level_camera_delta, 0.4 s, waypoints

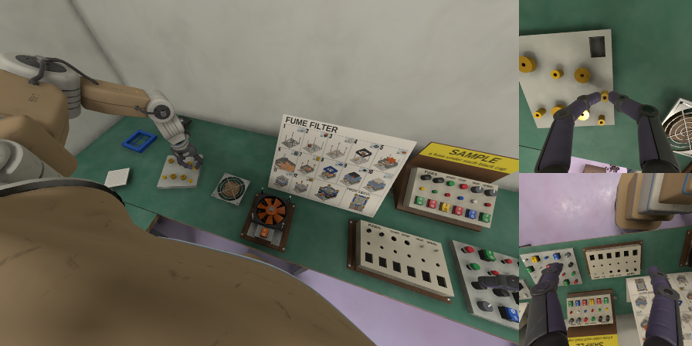R 441 331 -19, 0 100 0, -88 0 47, 126, tips 0 -74 146, 0 74 147. L -283 595 448, -1 100 7, 100 0 2, 8, tips 0 11 146, 0 -13 146. Base. Head 28 55. Camera 644, 0 82 57, 100 0 0

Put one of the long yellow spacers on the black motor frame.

R500500500500500500500i500500500 L621450450500530500492t500490496i500515494 B500500500
